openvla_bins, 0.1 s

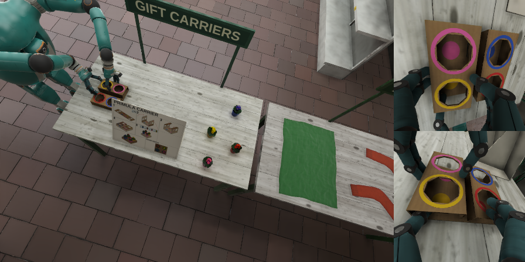R -662 -295 1331, 62 64 45, -19 68 -70, 101, tips 0 -60 145, 12 59 147, -12 59 147. L -579 -304 1324, -20 63 75, -23 72 -66, 71, tips 0 28 147, 12 -60 146, -12 -60 146. Base. Camera 1240, 12 -37 -92

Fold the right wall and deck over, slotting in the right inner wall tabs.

128 128 128 128 128 128 206 128 128 128 128 128 128 128 128 128 127 130 128 134 130 128 113 128 128 128 128 128 128 128 128 128 128 128 128
